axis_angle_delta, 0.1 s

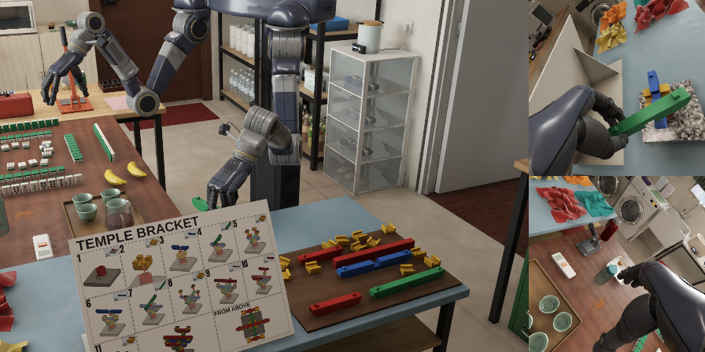R 521 -280 319, 0 0 -100, 100 0 0, 96, tips 15 -12 123, 21 106 124, 4 106 125, -13 107 122, -28 104 102. L 514 390 175, 1 -1 -100, -100 1 -1, 13, tips 15 -32 124, 24 -60 126, 6 -61 125, -10 -42 56, -22 -42 51. Base. Camera 1340 1281 837, -67 -61 -42, -68 73 1

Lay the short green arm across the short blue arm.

right position: 0.0 0.0 0.0
left position: 3.0 -1.4 0.6; rotation: 0.01 -0.05 -1.00 9.0; gripper: 0.0; thumb: 0.2 -1.7 -0.6; index: -0.2 1.0 -0.4; middle: 0.0 0.6 -0.2; ring: 0.0 0.0 0.0; little: 0.1 0.1 0.0
base: 0.0 0.0 0.0
